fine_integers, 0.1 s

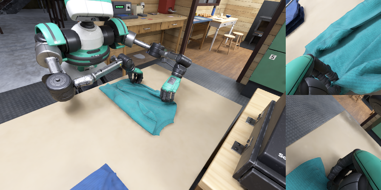R 346 141 814, 1 1 -100, -17 98 1, 0, tips 16 44 121, 20 59 125, 4 58 124, -12 56 122, -28 58 109. L 608 138 840, 0 7 -100, -10 99 7, 0, tips 18 -45 122, 23 -58 127, 3 -52 124, -13 -49 122, -28 -51 109. Base. Camera 924 -430 1331, -51 61 -61, 71 69 9
34612,14095,81383,-2714,31227,203,0,1576,4402,12125,2021,5890,12450,373,5838,12426,-1249,5606,12178,-2790,5829,10917,60793,13792,83968,-1534,31294,1060,0,1804,-4529,12186,2296,-5849,12664,330,-5238,12405,-1260,-4867,12165,-2802,-5087,10927,0,0,0

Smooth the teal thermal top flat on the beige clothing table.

34720,13912,81245,-2688,31232,160,0,1973,6880,10822,2021,4090,11750,460,5058,12128,-1247,5575,12172,-2790,5629,10917,60821,13791,83949,-1531,31299,1063,0,1968,-7180,10696,1979,-3481,11633,434,-4477,12006,-1259,-4854,12163,-2793,-5130,10928,5,-1,1
